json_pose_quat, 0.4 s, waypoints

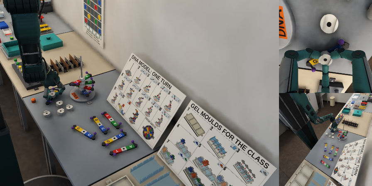R 220 295 10, 0 1 -100, -95 31 0, 28, tips 0 -23 135, 19 11 136, -18 11 135. Base. Camera -137 -939 1016, 49 63 -61, 83 -56 8
{"arm": {"position": [0.220, 0.295, 0.010], "rotation": [0.005, -0.589, 0.808, 0.002], "gripper": 0.028, "thumb": [0.000, -0.023, 0.135], "index": [0.019, 0.011, 0.136], "middle": [-0.018, 0.011, 0.135]}, "base": [0.000, 0.000, 0.000]}

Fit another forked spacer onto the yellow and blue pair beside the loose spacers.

{"arm": {"position": [0.220, 0.294, 0.008], "rotation": [0.000, -0.593, 0.805, 0.000], "gripper": 0.030, "thumb": [0.000, -0.025, 0.136], "index": [0.020, 0.012, 0.136], "middle": [-0.020, 0.012, 0.136]}}
